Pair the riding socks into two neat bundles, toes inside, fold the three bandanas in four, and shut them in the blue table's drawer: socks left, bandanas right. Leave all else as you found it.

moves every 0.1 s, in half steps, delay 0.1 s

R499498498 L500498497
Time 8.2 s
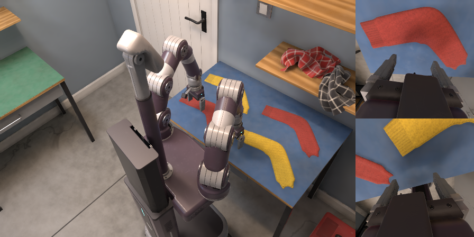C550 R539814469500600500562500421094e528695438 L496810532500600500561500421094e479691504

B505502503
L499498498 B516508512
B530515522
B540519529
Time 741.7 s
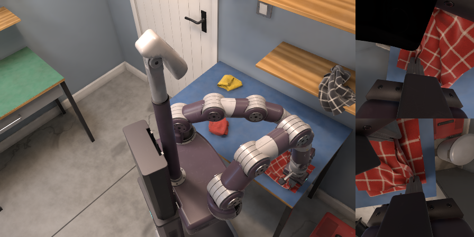C550 R602825412507600505571498429002e575703397 L619825436513598488421517559002e555729447

hold
R499498502 L497498501
R498498504
hold
hold
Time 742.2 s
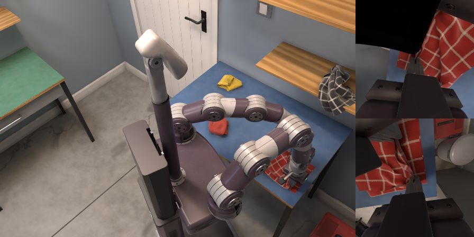C550 R602825413507600505571499429002e575703397 L619825436513598488421517559002e555729447

L497498501
hold
R499498502 L502498505
R503498504 L509500509
R504500505 L516500513
R504502505 L518502514
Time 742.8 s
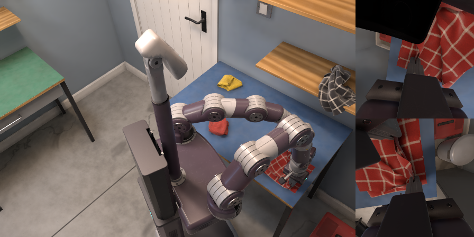C550 R603825413507600505571499429002e575704397 L621826438512598488421517559002e556731448

R504500502 L512500511
R500500500
hold
hold
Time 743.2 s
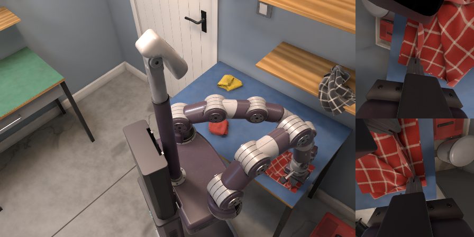C550 R604826414507600505571498429002e575704397 L623826439513598488421517559002e556733448

L499498502
R499498497500500500515 L502498501500500500515
R504498493500500500512 L505498496500500500511
R506498489500500500515 L507498490500500500514
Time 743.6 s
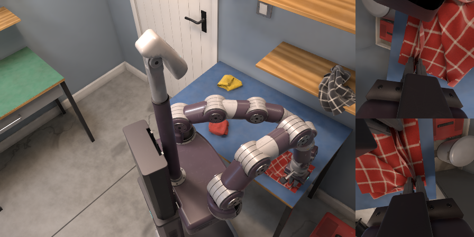C550 R604826413507600505571499429017e575704397 L623826439512598488421517559014e556734448

R509498487 L509498487499500497500
R513500484 L514498482498500495500
R516502481 L522498475498500490500
R520502479 L526500471498500486500
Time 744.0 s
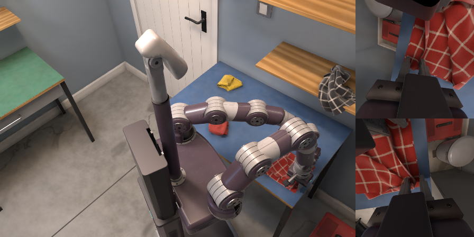C550 R608826410507600505571499430026e577705394 L627826435516598487422520559026e557737446

R521504477 L527500469498500483500
R517504480 L524500472497498485500
R512502486 L516500481497498485500
R506494492498502499504 L509494491498500490505
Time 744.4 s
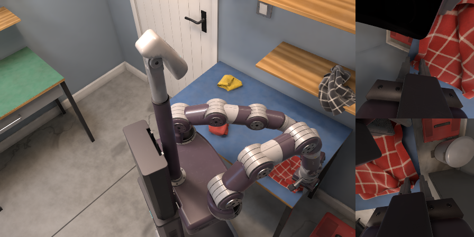C550 R612827405507600505571499429026e580707391 L633827429527595486424530558026e557738444

R500486496 L502486496498500495500
R497476496500500500500 L498480499499500497500
R494468495 L496470503
R492460494 L495462504
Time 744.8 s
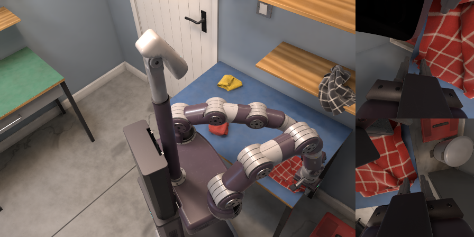C550 R612823404507600505571499429030e578703390 L634823429529595485425532558031e556734443

R492454494 L493456505
R491462495 L493464505
R495480497 L495480504
L497494501
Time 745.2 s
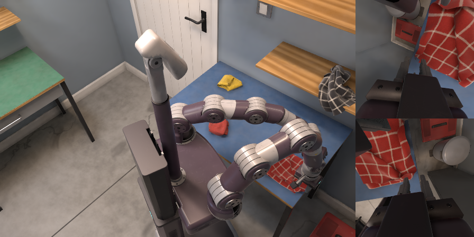C550 R611816403507600505570499429030e575697388 L633816430529595485425532558031e555729444

hold
hold
R494494503500496500500 L486488513499496502500
R487488507500492500505 L472478528500490504500
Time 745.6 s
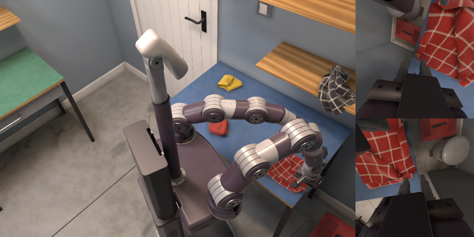C550 R611816403507600505571499430030e574697388 L632815431529595486424532557031e555727444

R483482511499488502500 L458468541498484508500
R481482515499486502500 L450462548499480511500
R480482517499486502500 L445462553499478511500
R480484517499484502500 L444464555499478511500
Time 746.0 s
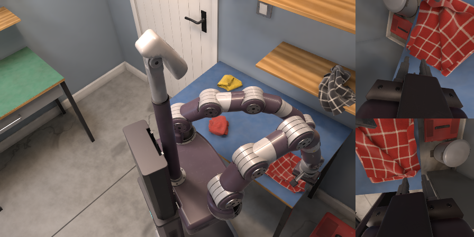C550 R607812406505600505578499437035e572694389 L622808440525596488415527545031e550714449

R480486517499484502500 L444464555500478513500
R479488518499484502500 L442466555500478513500
R479490518499486502500 L442468555498478512500
R479494518499484502500 L442472555498478512504
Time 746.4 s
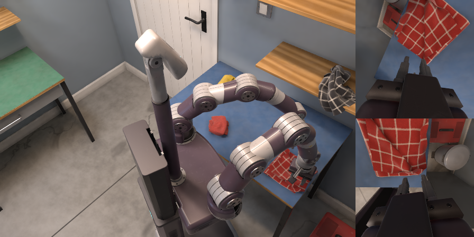C550 R603810410503600505585500447035e569692391 L610801452519598490407521530031e544703455

R481496519499484502500 L444474556502474510500
R481498519499482502500 L443474554503472508500
R481498519500482500500 L439474552501470507500
R478500520500482500500 L439476552500470509500
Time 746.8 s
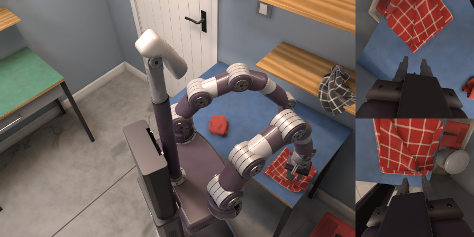C550 R600810413502600504590500457035e567692393 L600796462515599493402516513035e538697459

R478500520498482499500 L436478553502470510500
R480502521498482499500 L435478552503470508500
R481502524499482502500 L434478549501470507505
R481504524499480502500 L433480546501470507504
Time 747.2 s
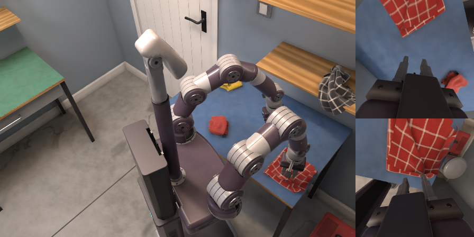C550 R595810419501600503596500472035e565692397 L584791474511599497401511488040e528688464

R481506524500480500500 L430482547501470507500
R481506524500482500500 L430484547501472507500
R482508522500484500500 L437486544503474508500
R483508520502486501500 L442488537503476508500
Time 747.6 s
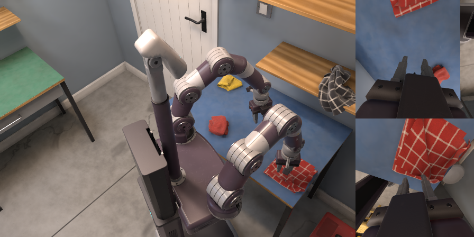C550 R591812424501600503599500485035e564694401 L570788484507600499406507468039e519682467

R487506516502490501500 L457492527502480505504
R493504510500492500500 L470494518501486503500
R495502504 L484496510501494503497
hold
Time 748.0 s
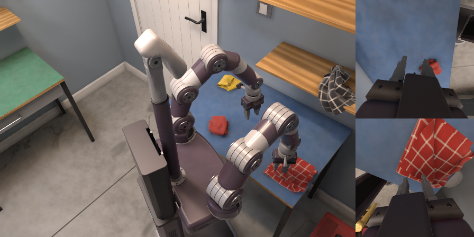C550 R589813427500600503600500491035e563695403 L563787488505600500409505458043e515680469

L498498499
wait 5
R499498497
L499498497
hold
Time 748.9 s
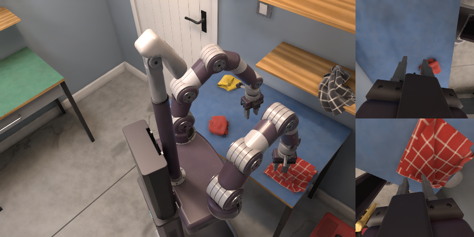C550 R589813426500600503600500491035e563695403 L563787488505600500409504458040e516680468

hold
hold
R496510503500498500503
R494520508501494498508
R494530512499490497500 L498500499
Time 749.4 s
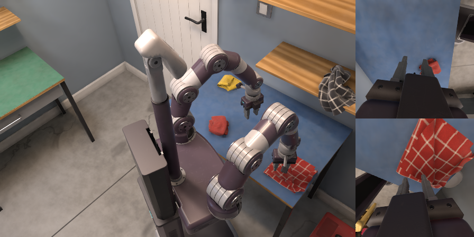C550 R589814427500600503600500492038e564695404 L563787488505600500409504458040e516680468

R494538512498490499500
R496538507499492497500
R496534503499494497500
R497526501
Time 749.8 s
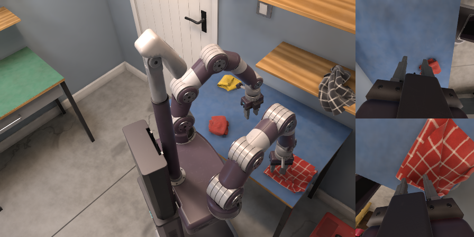C550 R588823429502600502600499499043e566703409 L563787488505600500409504458040e516680468

R498518499500500500505
hold
hold
R499498497501500498497
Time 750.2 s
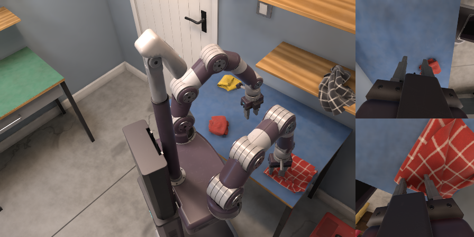C550 R588827429502600501600499500048e567705410 L563787488505600500409504458040e516680468

hold
hold
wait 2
R498500499
R498502499
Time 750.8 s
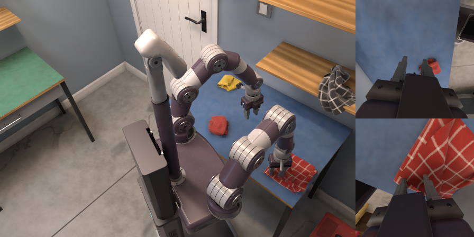C550 R588827429502600502600498500045e567705410 L563787488505600500409504458040e516681468

hold
R498500499
R498500499
hold
R500500500
R500502500
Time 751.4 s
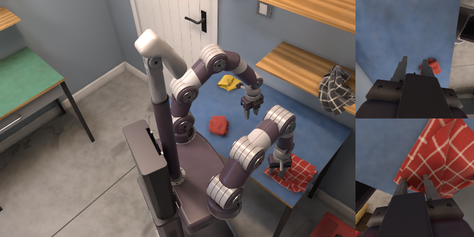C550 R588827429502600502600498500045e567705410 L563787488505600500409504458040e516680468

hold
R499500497
R499500497
R499500497500500500492
R503500499
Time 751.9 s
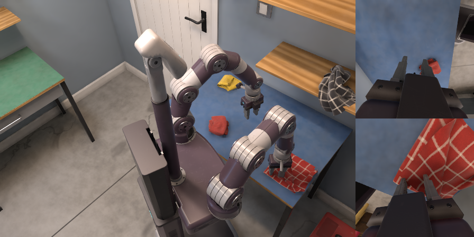C550 R588828429502600502600498500045e567706410 L563787488505600500409504458040e516680468

R506498501500500500490
R507498499
R507498499500500500493
R507498499
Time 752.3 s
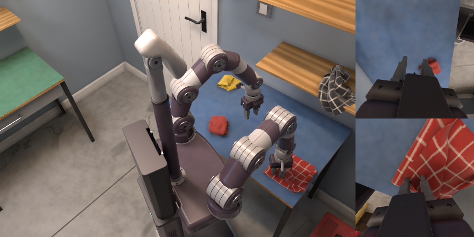C550 R589828429502600502600498500023e568706410 L563787488505600500409504458040e516680468

R507500499500500500493
R507500499
R507498499500500500493
R505498498
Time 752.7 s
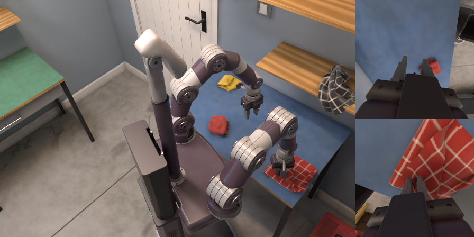C550 R591828429502600501600498500007e569707410 L563787488505600500409504458040e516680468

R505500498501500498495
R507500499
R505500498
R503500499
